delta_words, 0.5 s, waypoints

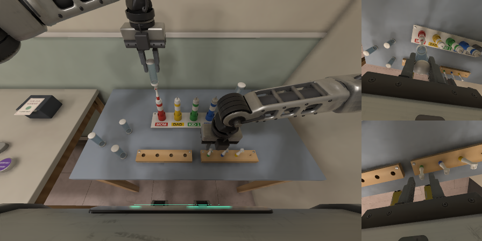R 119 420 180, 0 100 0, 100 0 -1, 32. L -100 233 390, 0 100 0, 100 0 0, 29. Base. Head 0 54. Camera 535, 0 81 58, 100 0 0

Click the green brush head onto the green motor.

R down 38 L right 1 down 41 away 1 tipaway 0 close 6 B500500500
